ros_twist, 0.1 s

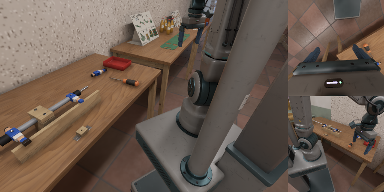R 368 -202 258, 0 0 -100, 0 100 0, 110. Base. Camera -186 407 490, 68 -43 -59, -51 -86 3

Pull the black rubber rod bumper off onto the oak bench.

twist: {linear: {x: 0.000, y: 0.000, z: 0.000}, angular: {x: 0.00, y: 0.00, z: 0.00}}
gripper: {position: 0.110}
cmd_vel: {linear: {x: 0.104, y: 0.003}, angular: {z: 0.63}}
